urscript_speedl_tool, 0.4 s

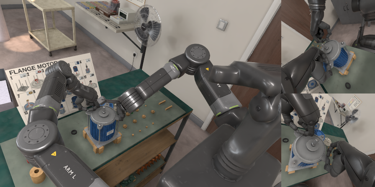R 12 618 584, -1 100 0, -11 0 99, 0, tips 17 35 106, 22 55 108, 7 45 64, -10 42 57, -22 41 51. L -131 617 596, 1 100 1, -98 1 -19, 0, tips 18 -35 106, 19 -55 108, 6 -45 63, -11 -43 56, -22 -42 51. Base. Camera 1664, 11 62 77, 99 -17 0

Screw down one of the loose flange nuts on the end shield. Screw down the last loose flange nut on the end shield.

speedl(in_tool([-0.002, -0.002, 0.000, 0.00, 0.00, 0.26]), a=5) # right
rq_move(255) # right
set_thumb([0.003, 0.001, -0.002]) # right
set_index([0.000, 0.000, 0.000]) # right
set_middle([0.000, 0.000, -0.002]) # right
set_ring([0.000, 0.000, 0.000]) # right
set_little([0.000, 0.000, 0.000]) # right
speedl(in_tool([0.000, -0.003, 0.000, 0.00, 0.01, 0.27]), a=5) # left
rq_move(255) # left
set_thumb([0.000, 0.000, 0.000]) # left
set_index([0.000, 0.000, 0.000]) # left
set_middle([0.000, 0.000, 0.000]) # left
set_ring([0.000, 0.000, 0.000]) # left
set_little([0.000, 0.000, 0.000]) # left
set_base([0.000, 0.000, 0.000])
